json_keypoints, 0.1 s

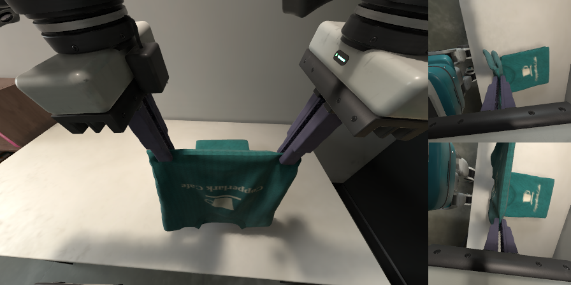R 322 -109 387, 12 7 -99, 99 4 12, 6. L 313 104 386, 13 -6 -99, 99 4 13, 7. Base. Camera 151 6 573, 71 5 -70, 7 -100 0
{"right": {"points": [307.1, -117.4, 505.8, 308.7, -109.6, 385.3, 334.4, -108.6, 388.5]}, "left": {"points": [297.7, 111.9, 505.0, 326.2, 105.0, 387.9, 299.8, 103.9, 384.6]}, "base": [0.0, 0.0, 0.000]}

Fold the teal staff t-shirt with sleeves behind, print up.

{"right": {"points": [307.2, -118.3, 505.8, 308.1, -110.5, 385.3, 335.2, -109.4, 388.6]}, "left": {"points": [297.9, 111.8, 505.2, 326.8, 105.0, 388.1, 299.6, 103.8, 384.7]}, "base": [-4.0, 0.0, -0.051]}
